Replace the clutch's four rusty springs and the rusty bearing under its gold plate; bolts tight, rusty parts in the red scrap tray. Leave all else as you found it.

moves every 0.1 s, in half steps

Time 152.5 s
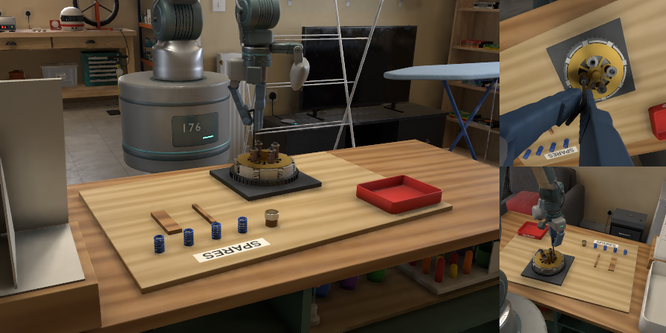C518 R502567523499600499600501496004e474427575

R510498506502394500500
R509498508502394500500
R507498509500394500500
R507498511500392500500
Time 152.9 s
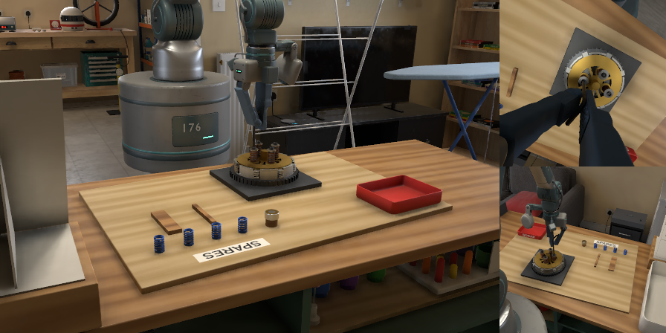C518 R504567525500600500572501569004e475427576

R505498513500392500500
R502498513500394500500
R499498513500394500500
R496498513500394500500
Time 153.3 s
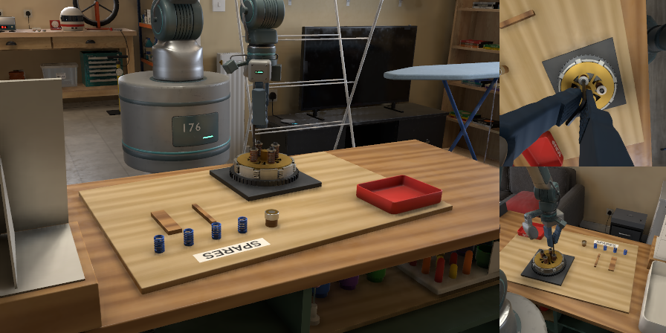C518 R505567527500600499500501600004e475427577

R496498512500394500500
R494498511500394500500
R492498509499394502500
R490498508499394502500
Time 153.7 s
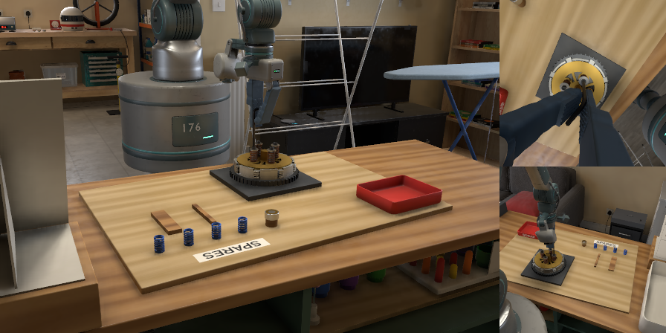C518 R503567529500600500428500569004e475426578

R489498505500392500500
R488498503500392500500
R489498500500398500500
R492498499498416500500
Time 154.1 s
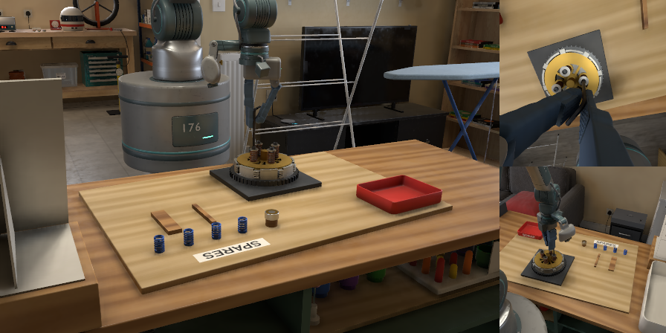C518 R501567530500600501400500497004e473425578

R494496500498440500500
R498490500498476500500
R501484502501512498500
R507486504499554498500
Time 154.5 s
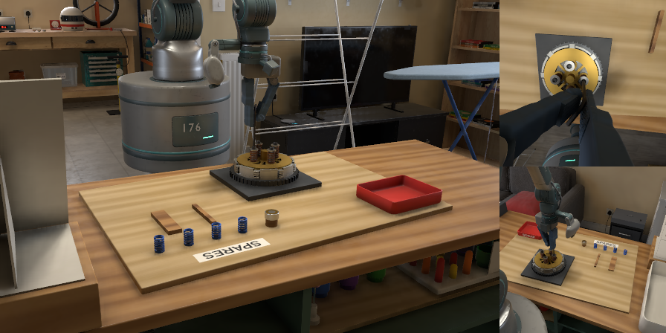C518 R501566529500600501403500476003e472425579

R509494504500588500500
R510498501500604500500
R510498499500608500500
R510496497500610500500
